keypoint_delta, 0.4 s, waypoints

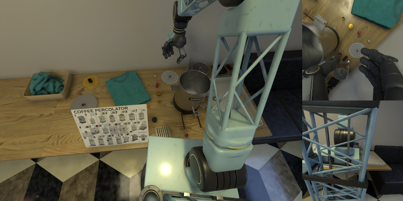R 145 606 691, -2 100 2, -67 -2 74, 57, tips 0 -48 176, 30 32 178, 0 32 178, -30 32 178. Base. Camera 925, 0 86 51, 100 0 0

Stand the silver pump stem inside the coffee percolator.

R543516530473499514528500494t500518500i500493500m500493500r500493500
